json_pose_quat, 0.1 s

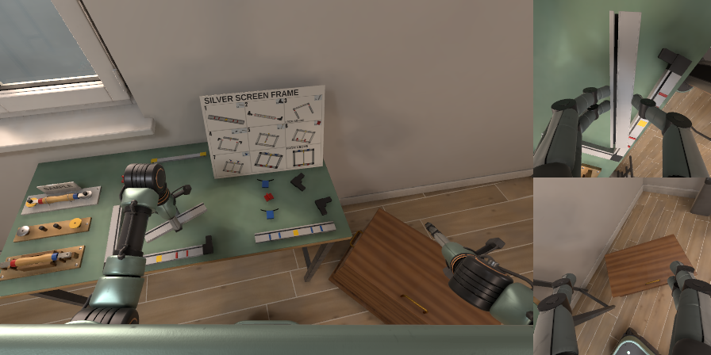R 336 -485 153, 50 -46 -73, -77 -63 -13, 126, tips 0 -75 146, 12 74 147, -12 74 147. L 448 281 76, -1 0 -100, -84 -54 1, 26, tips 0 21 145, 12 -22 146, -12 -22 146. Base. Head 0 56. Camera 123 -1 801, 56 0 -83, 0 -100 0
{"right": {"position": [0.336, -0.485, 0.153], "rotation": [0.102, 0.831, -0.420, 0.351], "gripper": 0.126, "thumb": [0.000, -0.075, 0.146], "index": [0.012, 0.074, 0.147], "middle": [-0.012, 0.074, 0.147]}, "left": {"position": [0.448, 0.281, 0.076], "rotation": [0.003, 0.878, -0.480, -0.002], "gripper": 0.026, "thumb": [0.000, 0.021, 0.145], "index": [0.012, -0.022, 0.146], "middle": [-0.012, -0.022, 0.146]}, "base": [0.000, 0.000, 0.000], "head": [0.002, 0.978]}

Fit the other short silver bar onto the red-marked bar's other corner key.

{"right": {"position": [0.337, -0.485, 0.153], "rotation": [0.102, 0.831, -0.420, 0.352]}, "left": {"position": [0.462, 0.269, 0.076], "rotation": [0.003, 0.921, -0.390, -0.002], "gripper": 0.011, "thumb": [0.000, 0.005, 0.140], "index": [0.012, -0.011, 0.143], "middle": [-0.012, -0.009, 0.143]}}
